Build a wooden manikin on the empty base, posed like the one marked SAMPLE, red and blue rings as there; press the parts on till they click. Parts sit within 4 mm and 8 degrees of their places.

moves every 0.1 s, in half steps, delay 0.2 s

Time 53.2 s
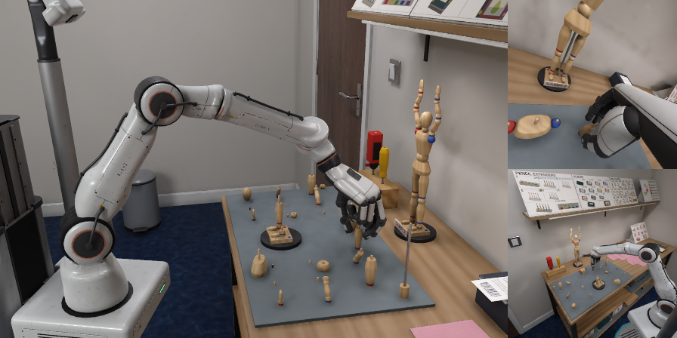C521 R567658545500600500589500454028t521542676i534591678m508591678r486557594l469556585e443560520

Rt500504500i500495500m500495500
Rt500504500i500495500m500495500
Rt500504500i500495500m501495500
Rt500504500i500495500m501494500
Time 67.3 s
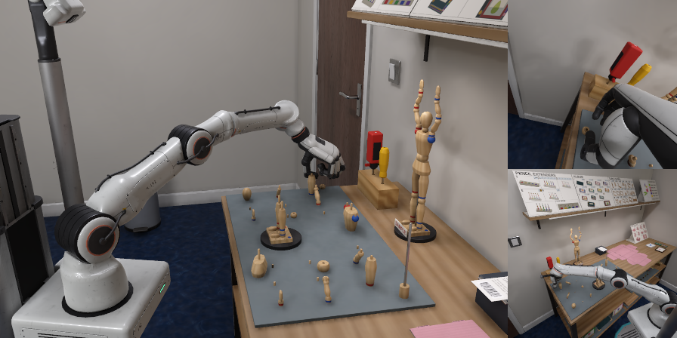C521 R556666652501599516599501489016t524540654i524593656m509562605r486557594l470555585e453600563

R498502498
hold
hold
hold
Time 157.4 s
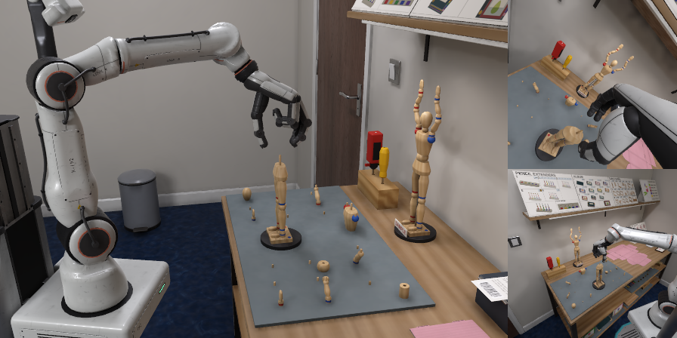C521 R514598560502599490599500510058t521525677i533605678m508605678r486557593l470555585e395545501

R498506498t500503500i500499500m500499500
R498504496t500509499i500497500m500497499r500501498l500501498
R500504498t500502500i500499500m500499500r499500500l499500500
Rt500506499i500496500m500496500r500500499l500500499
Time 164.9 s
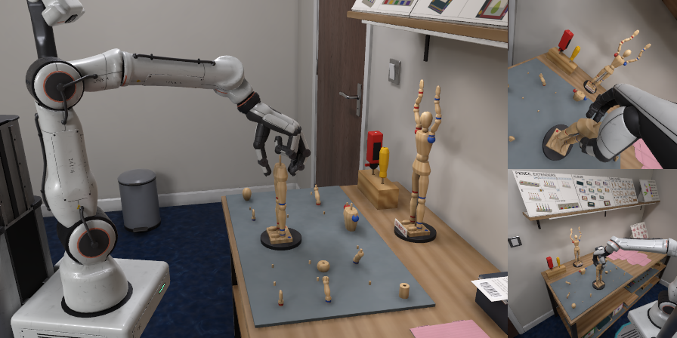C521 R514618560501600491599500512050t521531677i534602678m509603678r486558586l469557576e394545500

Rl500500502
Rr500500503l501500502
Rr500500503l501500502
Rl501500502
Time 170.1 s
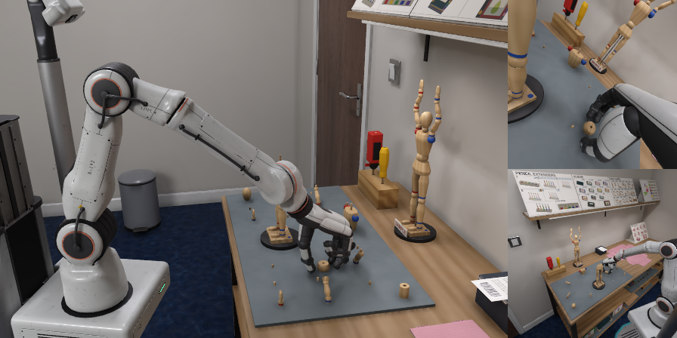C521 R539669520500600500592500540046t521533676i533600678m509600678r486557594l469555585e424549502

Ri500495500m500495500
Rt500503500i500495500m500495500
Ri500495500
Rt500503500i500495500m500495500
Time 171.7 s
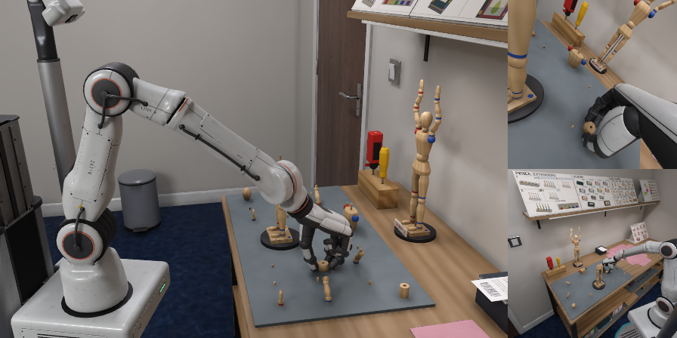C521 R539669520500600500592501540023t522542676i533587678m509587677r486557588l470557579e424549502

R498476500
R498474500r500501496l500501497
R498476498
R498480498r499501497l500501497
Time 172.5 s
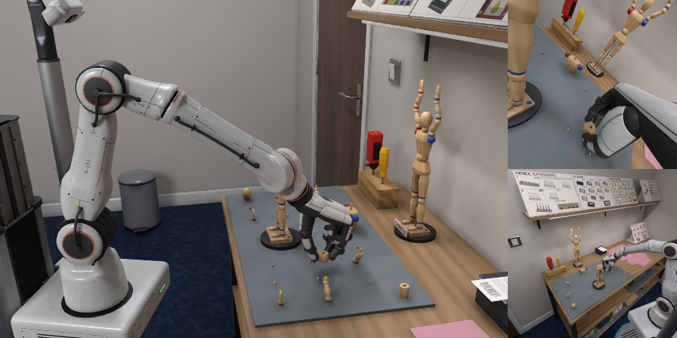C521 R539661520500600500592500540023t522542676i533587678m509587677r486559580l469559573e420548502

R498486500
R496472500
R494454506
R490440514
R482424524
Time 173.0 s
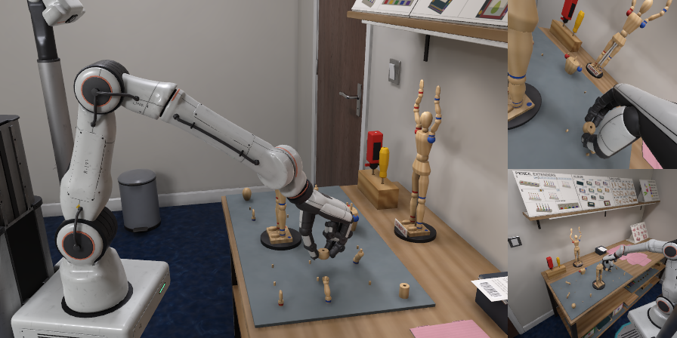C521 R539659520500600500592500540023t522542676i533587678m509587677r485560579l469559572e419547502

R476414534
R472410542502500502500
R468410546
R466414548
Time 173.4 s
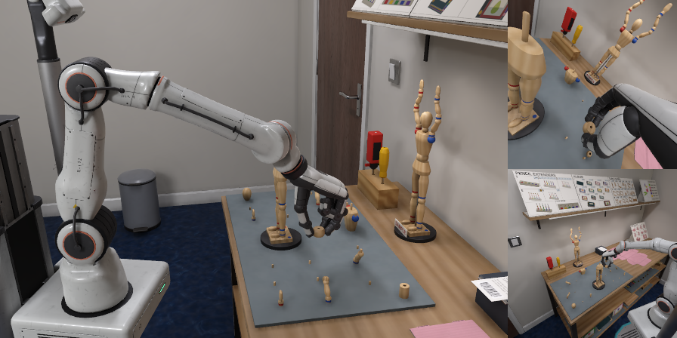C521 R536643525500600500592500540023t522542676i533587678m509587677r485560579l469559572e410545503

R466414552
R464418556
R462420556502500500500
R462424556
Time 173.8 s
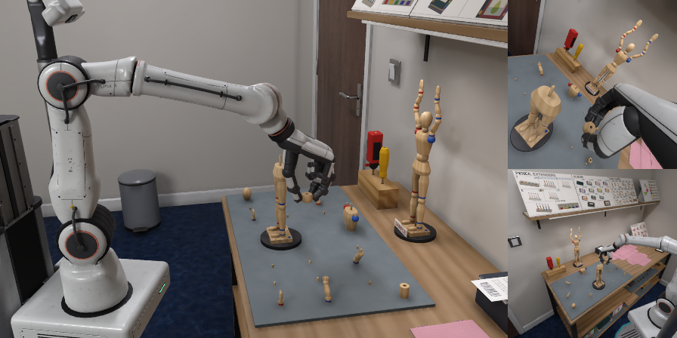C521 R529624536500600500592500540023t522542676i533587678m509587677r485560579l469559572e399545502

R462428554
R468438550
R472448544
R474462538
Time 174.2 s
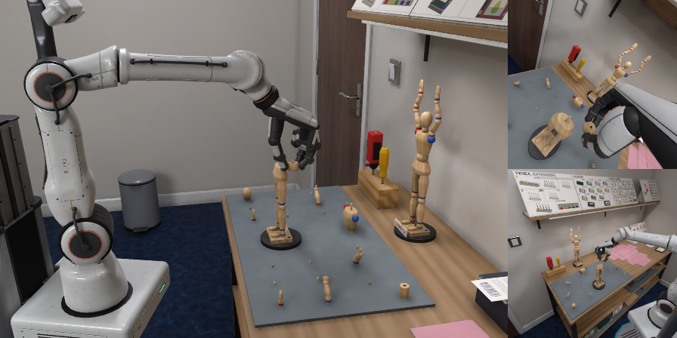C521 R521607549501600501592499539023t522542676i533587678m509587677r485560579l469559572e393545501

R478474532
R484492524
R488506516
R492514508
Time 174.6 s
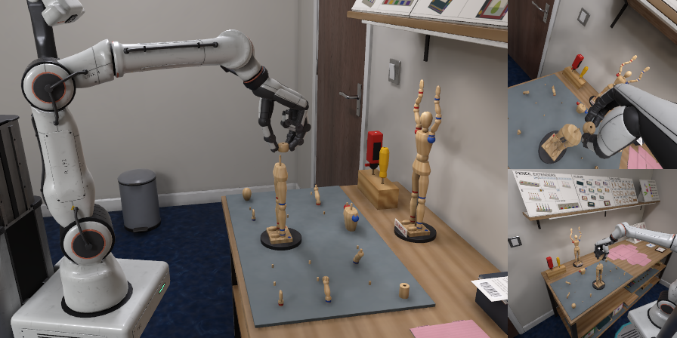C521 R515599557500600501592499540023t522542676i533587678m509587677r485560579l469559572e392545500

R498514500
hold
hold
R498498498
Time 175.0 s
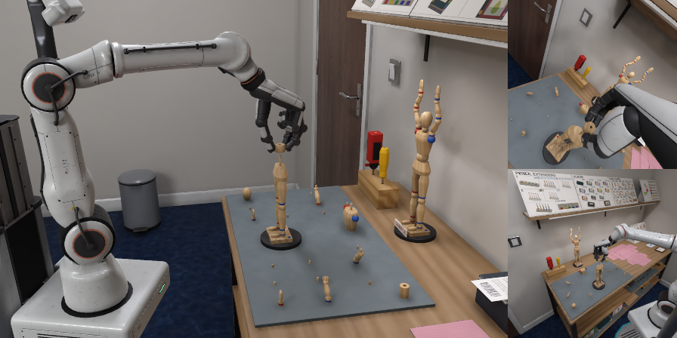C521 R514601560500600501592500540023t522542676i533587678m509587677r485560579l469559572e391545500

hold
R498500498
R500504498
R500506498
R498506498
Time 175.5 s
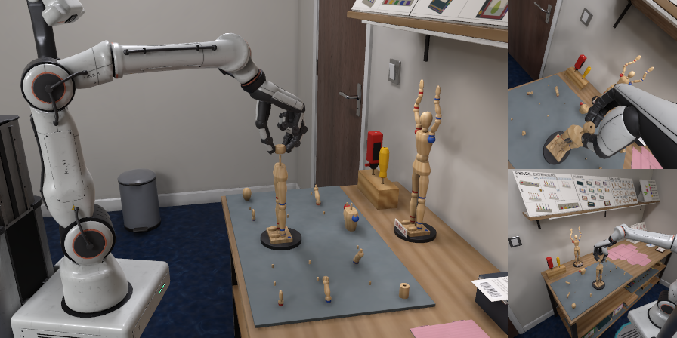C521 R514602560500600501592500540023t522542676i533587678m509587677r485560579l469559572e391545499

R498506498
R498508498
R498510498
hold
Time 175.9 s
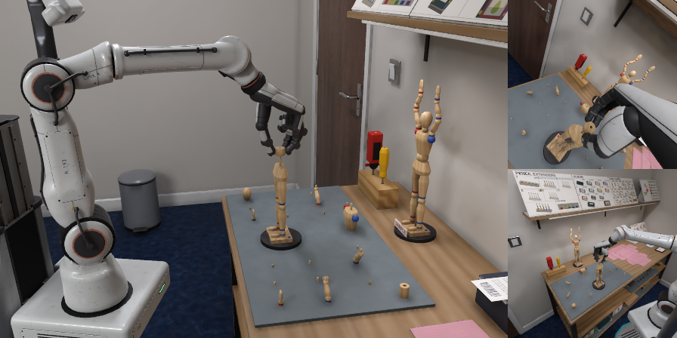C521 R514603560500600501592500540023t522542676i533587678m509587677r485560579l469559572e391545499

hold
hold
R500504498
R500510498
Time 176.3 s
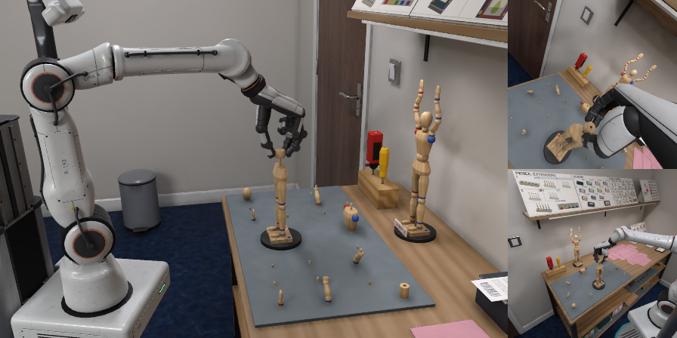C521 R514605560500600501592500540023t522542676i533587678m509587677r485560579l469559572e391545499

R498514498
R498516498
R498518498
R500518498
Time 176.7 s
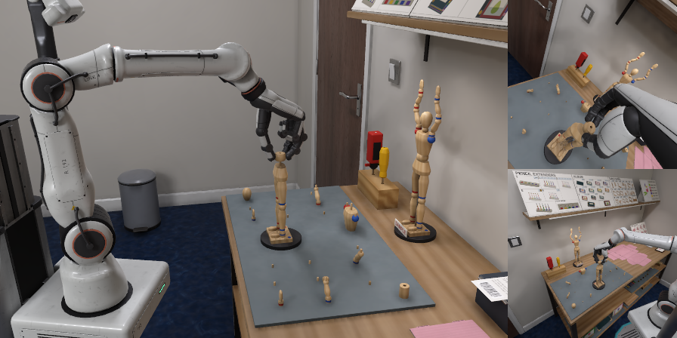C521 R514607560500600501592500540023t522542676i533587678m509587677r485560579l469559572e391545499

R500510498
R498506498t501508499i500496499m499496499
Rt500503500i500499500m500499500
Rt500499500i500501500m500501500
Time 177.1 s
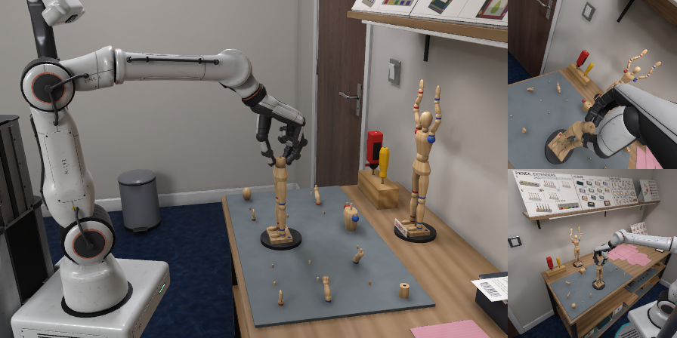C521 R514611560500600501592500540023t522542676i533587678m509587678r485560579l469559572e391545499

Ri500501500
Rt500498500i500502500m500502500
Rt500498500i500503500m500502500
Rt500494500i500507500m500508500r500499502l500499502
Rt500492500i500510500m500510500r501496504
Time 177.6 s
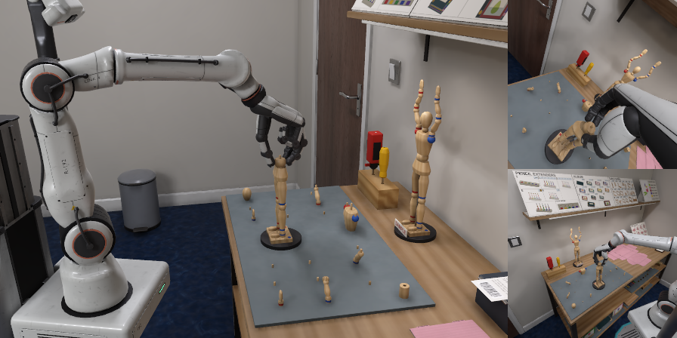C521 R514611560500600501592500540027t522540676i534589678m509589678r485560579l469559572e391545499

Rt500495500m500508500r500498508l501497507
Rl501499504
Rr500500504l501498507
Rr500500503l501499506
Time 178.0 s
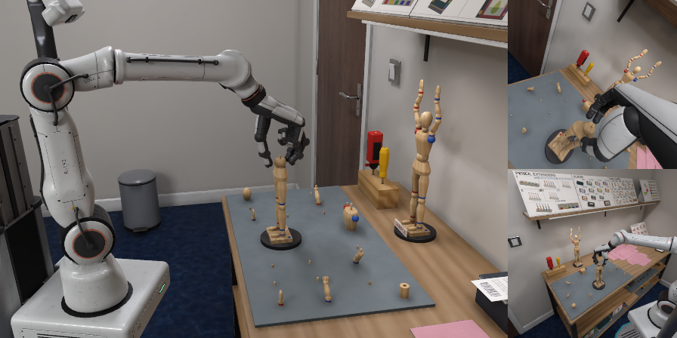C521 R514611560500600501592500540044t521533676i534599678m509599678r486557584l469557576e391545499

Rr500500503l501498504
Rr500500503l500500502
Rr500500503l500500501
Rr500500503
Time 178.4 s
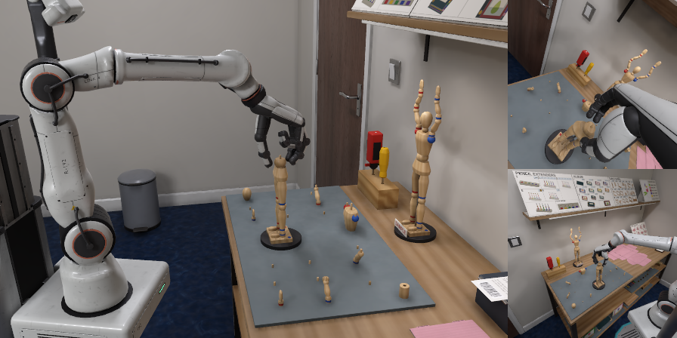C521 R514611560500600501592500540046t521533676i534600678m509600678r486557590l470555584e391545499

hold
R500496498
R500486498
R500474498t500497500i500503500m500503500
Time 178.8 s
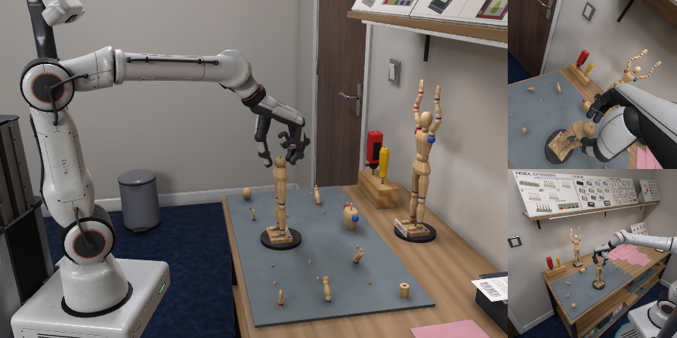C521 R514611560500600501592500540046t521533676i534600678m509600678r486557594l469555585e391545499

R502462498i500504500m500504500
R510456496500502500500
R526468492500504500500
R544486492498504500500
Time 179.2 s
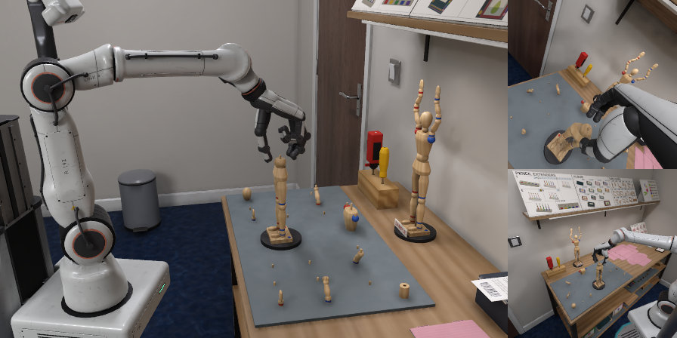C521 R514606560500600501592499540050t521531676i534602678m509602678r486557594l469555585e391545499

R562508493498506500500
R576526495498508498500
R584544501496510498500
R586554509496512498500
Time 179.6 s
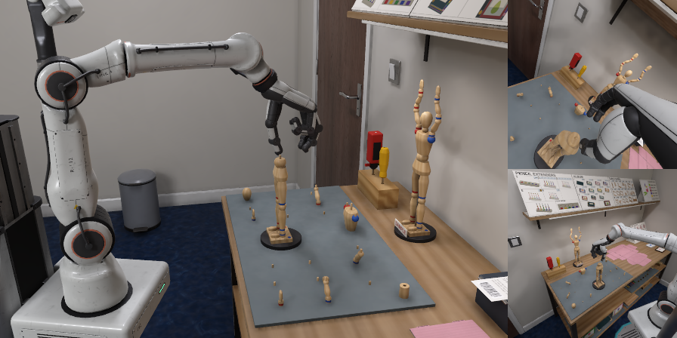C521 R524602559500600500593500537052t521530676i534604678m509604678r486557594l469555585e399545503

R582560519496512496500
R578564523496512496500
R572568529496512496500
R570568533496512496500
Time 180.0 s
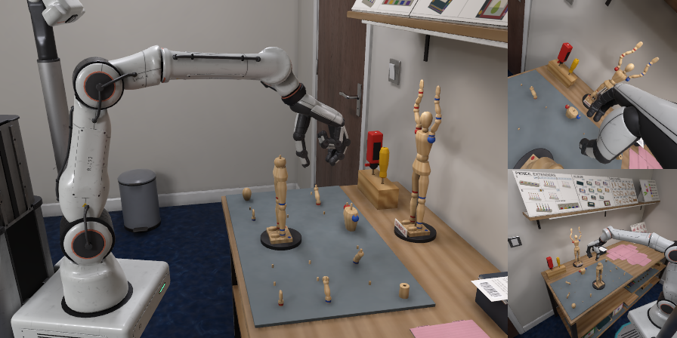C521 R542614561500600497596501529052t521530676i534604678m509604678r486557594l469555585e416547510

R562568537496510496500
R554566540498508496500
R544560536498508494500
R534552532498506494500
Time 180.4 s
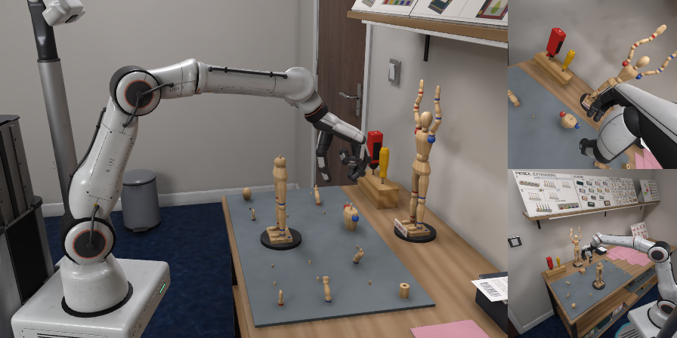C521 R558629568499600493598502520052t521530676i534604678m509604678r486557594l469555585e433554518

R520544524500504496500
R510538514
R504528506500502498500
R500518502
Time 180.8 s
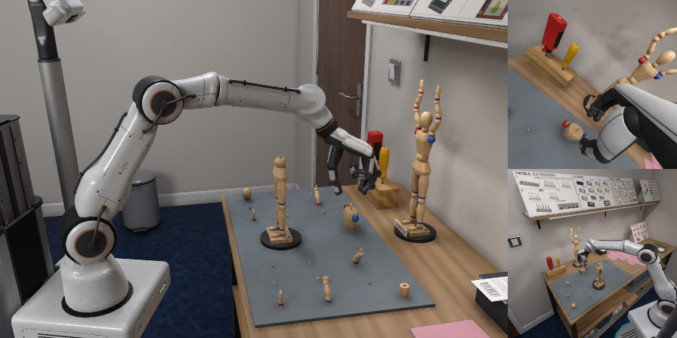C521 R566641575500600491599501516052t521530676i534604678m509604678r486557594l469555585e442560524

R498506500
hold
hold
hold
